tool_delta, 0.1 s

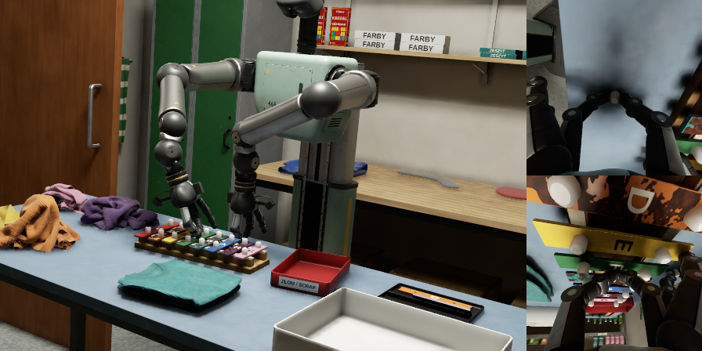R -140 520 1777, 41 91 -11, 23 1 97, 0, tips 0 -5 141, 23 92 137, 0 4 144, -23 78 145. L -19 562 1901, 2 100 4, -47 4 -88, 11, tips 0 16 144, 23 -95 135, 0 -13 146, -23 -95 135. Base. Camera 1380, 1 19 98, 100 -8 0

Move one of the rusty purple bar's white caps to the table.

R506505516499500500501t500535475i500494504m500449450r500500500 L500501502500500500501t500501500i500500501m500499500r500500500 B500500500
